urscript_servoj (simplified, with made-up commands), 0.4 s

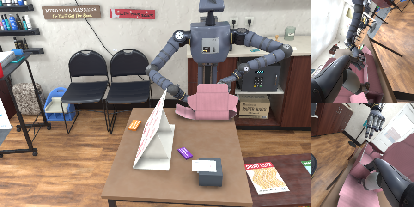R joints 44 41 -57 86 103 -60 -68, 505 -113 820, 1 24 -97, 0 97 24, 0, tips 15 41 124, 25 53 125, 6 53 124, -10 42 56, -22 42 51. L joints 75 57 -99 127 52 -23 -8, 439 66 910, 42 -21 -88, -4 97 -25, 48, tips 16 -16 124, 24 -79 125, 6 -78 125, -10 -40 66, -21 -39 60. Torso joints 688. Base. Camera 2164 -157 1828, -86 -12 -49, -10 99 -6
right: servoj([0.7697, 0.7178, -0.9926, 1.5042, 1.8048, -1.0548, -1.1915])
right: rq_move(255)
right: set_thumb([0.015, 0.041, 0.124])
right: set_index([0.025, 0.053, 0.125])
right: set_middle([0.006, 0.053, 0.124])
right: set_ring([-0.010, 0.042, 0.056])
right: set_little([-0.022, 0.042, 0.051])
left: servoj([1.3098, 0.9955, -1.7332, 2.2113, 0.9163, -0.3985, -0.1352])
left: rq_move(128)
left: set_thumb([0.016, -0.016, 0.124])
left: set_index([0.024, -0.079, 0.125])
left: set_middle([0.006, -0.078, 0.125])
left: set_ring([-0.010, -0.040, 0.066])
left: set_little([-0.021, -0.039, 0.060])
set_torso([0.688])
set_base([0.000, 0.000, 0.0000])

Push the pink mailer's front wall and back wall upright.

right: servoj([0.7685, 0.7136, -0.9942, 1.4916, 1.8074, -1.0602, -1.1977])
right: set_thumb([0.020, 0.076, 0.105])
right: set_index([0.019, 0.034, 0.116])
right: set_middle([0.005, 0.037, 0.115])
right: set_ring([-0.011, 0.043, 0.056])
right: set_little([-0.021, 0.041, 0.051])
left: servoj([1.5883, 1.0055, -2.0201, 2.0988, 1.7918, -0.2282, -0.8584])
left: rq_move(127)
left: set_thumb([0.015, -0.016, 0.124])
left: set_ring([-0.010, -0.040, 0.067])
left: set_little([-0.021, -0.039, 0.059])
set_base([0.000, 0.000, -0.0001])
